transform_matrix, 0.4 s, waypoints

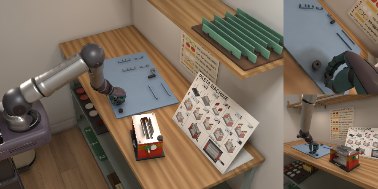R 558 195 31, 0 0 -100, 98 17 0, 18, tips 16 30 124, 24 62 125, 7 62 125, -10 40 61, -21 40 55. Base. Camera 64 -1123 1290, 33 68 -65, 89 -45 -1
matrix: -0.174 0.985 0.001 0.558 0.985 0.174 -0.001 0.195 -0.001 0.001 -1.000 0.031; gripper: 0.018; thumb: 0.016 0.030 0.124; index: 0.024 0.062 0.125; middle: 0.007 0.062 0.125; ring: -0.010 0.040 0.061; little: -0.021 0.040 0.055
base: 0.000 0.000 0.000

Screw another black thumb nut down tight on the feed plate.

matrix: -0.174 0.985 -0.001 0.557 0.985 0.174 -0.001 0.195 -0.001 -0.001 -1.000 0.055; gripper: 0.003; thumb: 0.017 0.042 0.121; index: 0.023 0.057 0.123; middle: 0.006 0.055 0.123; ring: -0.010 0.040 0.058; little: -0.021 0.040 0.053
